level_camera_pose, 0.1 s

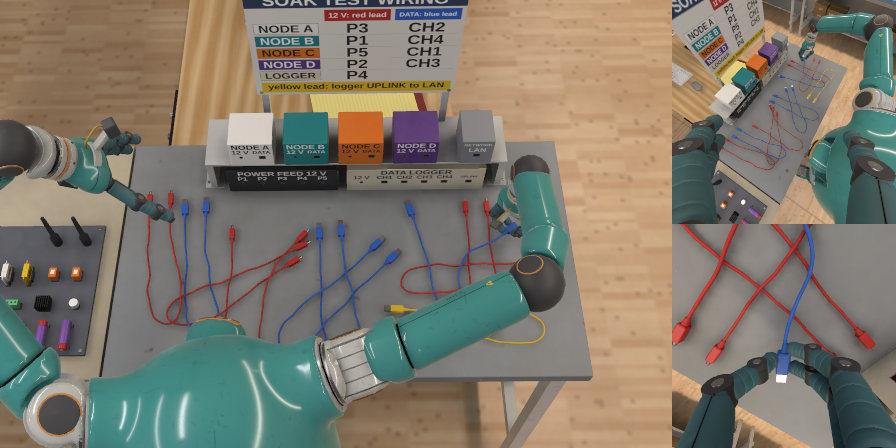R 348 1528 875, 1 100 6, -73 -4 68, 8, tips 0 -14 145, 12 11 146, -12 12 146. L -308 1019 676, 55 78 31, 48 0 -88, 126, tips 0 75 145, 12 -74 147, -12 -74 147. Base. Camera 2433, -2 86 50, 100 2 0
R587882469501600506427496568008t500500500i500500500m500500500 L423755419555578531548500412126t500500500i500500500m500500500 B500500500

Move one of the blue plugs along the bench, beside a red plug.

R589887468501600506431497572000t500510496i500492497m500492496
